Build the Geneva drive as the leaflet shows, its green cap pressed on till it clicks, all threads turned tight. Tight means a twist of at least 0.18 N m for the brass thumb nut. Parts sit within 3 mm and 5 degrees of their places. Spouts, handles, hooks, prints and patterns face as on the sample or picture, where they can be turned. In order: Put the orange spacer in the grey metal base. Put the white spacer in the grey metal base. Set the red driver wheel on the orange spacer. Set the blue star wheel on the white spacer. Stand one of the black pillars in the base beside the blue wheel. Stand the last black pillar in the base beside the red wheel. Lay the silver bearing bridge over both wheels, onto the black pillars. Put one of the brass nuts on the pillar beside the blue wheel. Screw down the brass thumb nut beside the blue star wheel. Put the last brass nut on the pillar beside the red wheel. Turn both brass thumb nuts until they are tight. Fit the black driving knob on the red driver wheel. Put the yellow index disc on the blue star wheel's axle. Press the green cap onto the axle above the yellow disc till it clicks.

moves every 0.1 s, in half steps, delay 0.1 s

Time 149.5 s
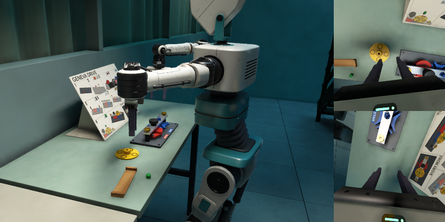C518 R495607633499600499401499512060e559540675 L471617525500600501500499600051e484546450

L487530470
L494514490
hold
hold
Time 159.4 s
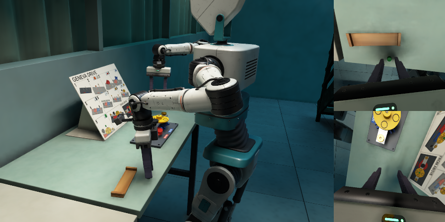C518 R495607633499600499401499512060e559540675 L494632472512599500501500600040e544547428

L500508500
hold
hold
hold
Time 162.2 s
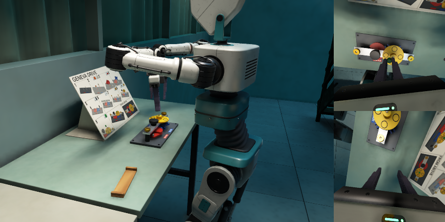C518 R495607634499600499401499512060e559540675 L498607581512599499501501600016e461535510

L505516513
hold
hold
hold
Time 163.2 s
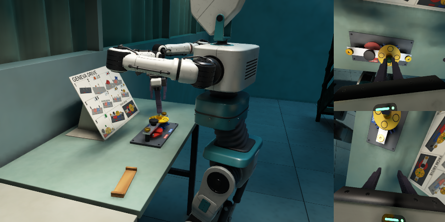C518 R495607633499600499401499512060e559540675 L499611583512599500501500600016e461538515

L500514500
L500508500
hold
hold
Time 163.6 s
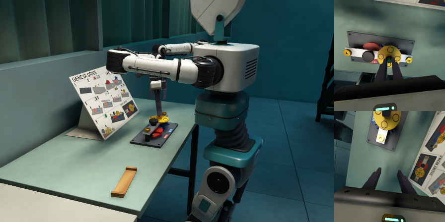C518 R495607633499600499401499512060e559540675 L499614583512599500501500600016e461539515

L500510500
L500518500
L500526500
L500532500
hold
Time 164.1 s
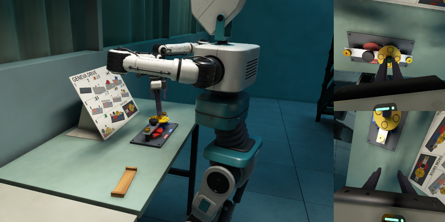C518 R495607633499600499401499512060e559540675 L499614583512599500501500600016e461539515

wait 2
L500524500
L500520500
L500514500
L500508500
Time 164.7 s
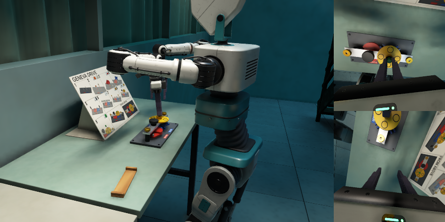C518 R495607633499600499401499512060e559540675 L500614583512599500501500600016e461539515

L500504500
L500502500500500500512
hold
hold
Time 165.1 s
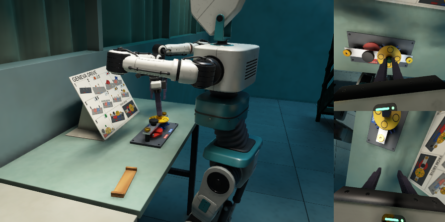C518 R495607633499600499401499512060e559540675 L500614583512599500501500600018e461540515

L500500500
L499494498
L498468492
L493442484500500500513
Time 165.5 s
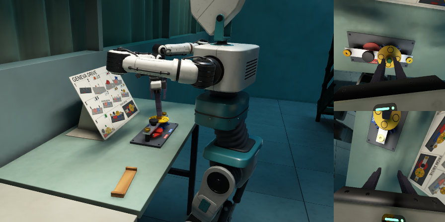C518 R495607633499600499401499512060e559540675 L499614583512599500501500600028e461539515

L479432457
L468438431500500500512
L461450419e507480403
L461460419500500500505e514486406
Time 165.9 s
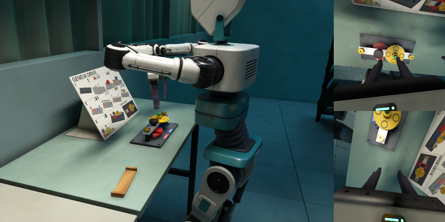C518 R495607633499600499401499512060e559540675 L494599572512599500501499600053e462533498

L469470432e515494424
L478480451
L487490475497500499500
hold
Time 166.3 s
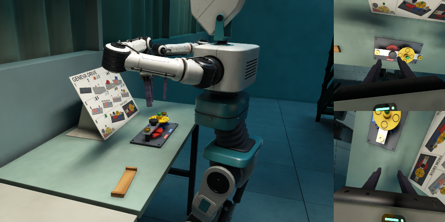C518 R495607633499600499401499512060e559540675 L488593559512599501501499600058e464532485

hold
L500502500
hold
hold
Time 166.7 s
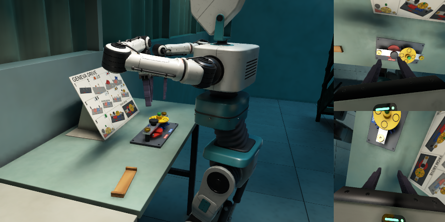C518 R495607633499600499401499512060e559540675 L488593558512599500501500600058e464532485

hold
hold
hold
hold
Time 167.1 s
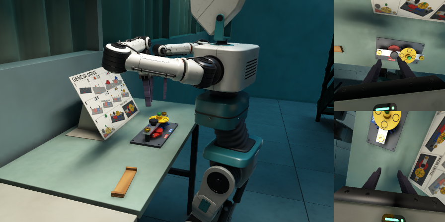C518 R495607633499600499401499512060e559540675 L488593558512599500501500600058e464532485

hold
hold
hold
hold
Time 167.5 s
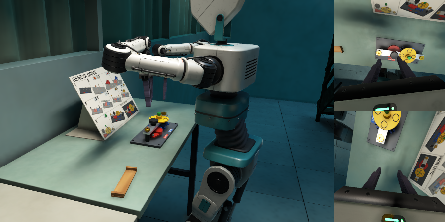C518 R495607633499600499401499512060e559540675 L488593558512599500501500600058e464532485

done
